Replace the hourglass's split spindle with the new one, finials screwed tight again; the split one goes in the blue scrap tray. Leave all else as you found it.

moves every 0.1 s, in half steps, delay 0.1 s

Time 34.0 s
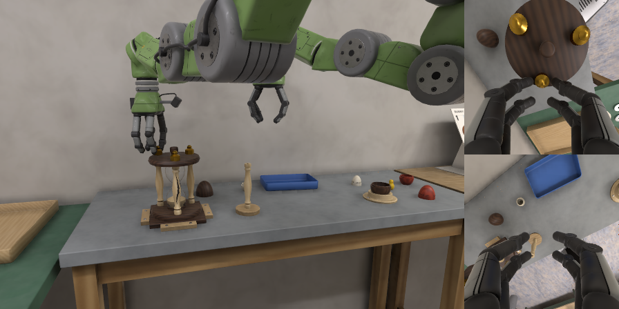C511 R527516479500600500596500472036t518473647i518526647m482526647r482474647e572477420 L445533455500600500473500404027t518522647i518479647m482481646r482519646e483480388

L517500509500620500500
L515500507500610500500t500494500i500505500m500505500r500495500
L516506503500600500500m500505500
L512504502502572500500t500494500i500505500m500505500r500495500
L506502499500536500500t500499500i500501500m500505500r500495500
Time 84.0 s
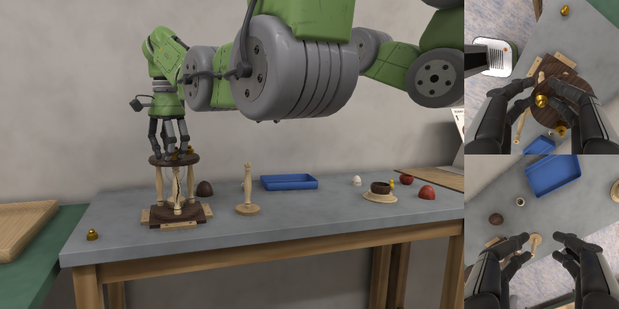C511 R527516479500600500596500472036t518473647i518526647m482526647r482474647e572477420 L461534435501600500436500577019t518517647i518482647m482482647r482519647e496492369

Lt500498499i500503499m500504498r500497499
L500500498502498500500t500496498i500507497m500510497r500492497
L503500494500476502500t500494497i500510495m500515495r500487495
L508498491500446502500t500493497i500511495m500516494r500486495
L512498490500416500500i500507497
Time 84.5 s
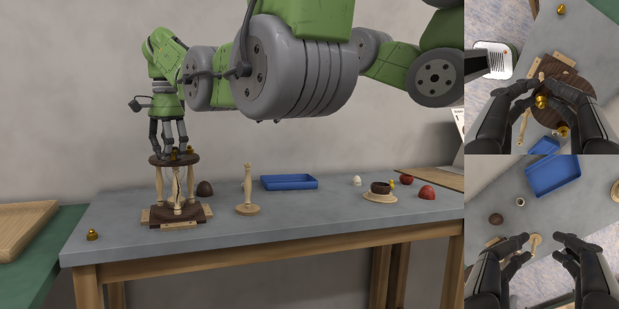C511 R527516479500600500596500472036t518473647i518526647m482526647r482474647e572477420 L461535434500600500432500573003t518510644i518492643m482483646r482517646e496492369

L516498491500396500500t500498499i500503499
L518498493500384500500t500501500i500500501m500513495r500489496
L519498496500378500500t500505502i500493503m500505499r500496499
L518498499500376500500i500494503m500506499r500495499e507484497
L518498503500376500500t500499500i500500499m500512496r500489496e506490501
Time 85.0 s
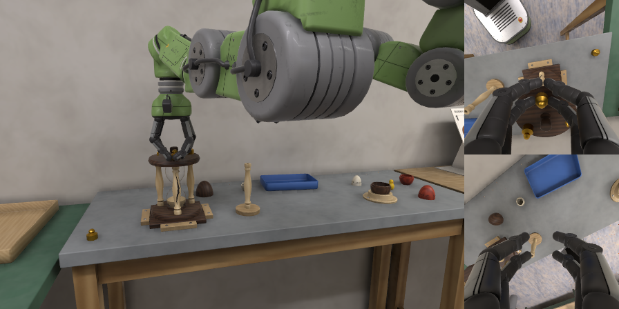C511 R527516479500600500596500472036t518473647i518526647m482526647r482474647e572477420 L465534433500600500401500485003t518511644i518492644m482483647r482518646e499487365

L517500507500378498500t500495498i500506497m500516494r500486495e503498507
L515500509500380498500i500507497e502496509
L510498510500390500500e500500512
L506498509500406500500
L505498505500438500500t500501500i500499500m500511495r500489496
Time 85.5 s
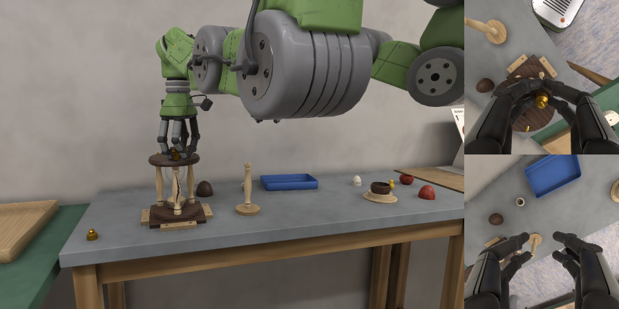C511 R527516479500600500596500472036t518473647i518526647m482526647r482474647e572476420 L468534436500600500463500407000t518508643i518495642m482483646r482518646e500486366

L502498500t500507502i500491503m500503499r500497499
L500496498t500512503i500485504m500496500r500503500
L501494496t500512503i500485504m500495500r500504500
L501494494502524500500m500495500r500504500
L498494489500554500500m500497500
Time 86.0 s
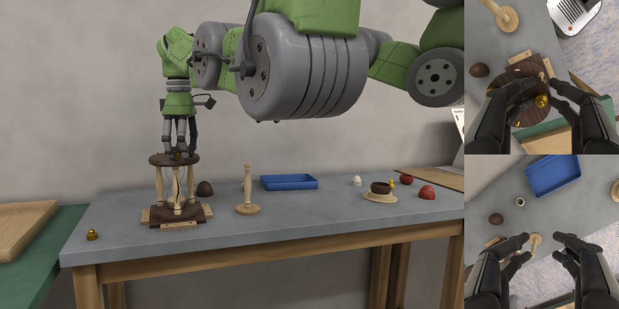C511 R527516479500600500596500472036t518473647i518526647m482526647r482474647e572477420 L468534436500600500480500402023t518520646i518481646m482480646r482520646e500484367

L494494487500584500500m500499500
L493496484500604500500
L488500486500616500500
Re497498504 L486500487500622500500e489530504
L483498491500624500500e488524508
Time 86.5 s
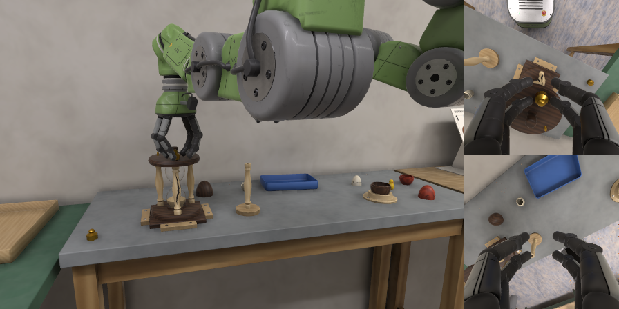C511 R527516479500600500596500472036t518473647i518526647m482526647r482474647e572477420 L466533434500600500413500450027t518522647i518479647m482478647r482522646e499488366

L483498495500624500500e488512508
L482500501500622500500e488502510
Re497498504 L483502503500618500500t500498500i500502500m500502500r500499500e488506512
L487504504500608500500t500494500i500505500m500505500r500493500e490508512
L491504506502594502500r500490500e492504509
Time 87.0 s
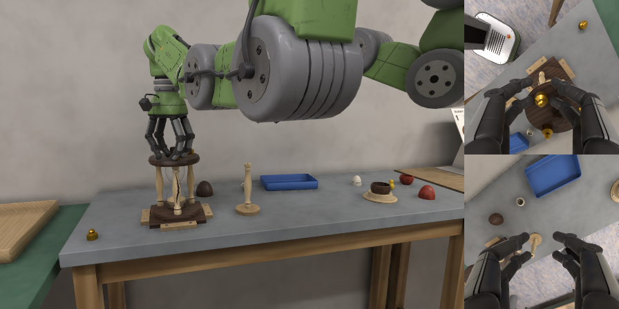C511 R527516479500600500596500472036t518473647i518526647m482526647r482474647e572477420 L461534434501600500415501553026t518521647i518479647m482478647r482522646e497492368

L495504505502562500500t500494500i500505500m500505500r500495500e495502507
Lt500495500i500505500m500502500r500501500
Lt500497499i500504499m500505499r500495499
L503500496500500502500t500495498i500507497m500510497r500490497
Lt500493496i500511494m500514494r500484494
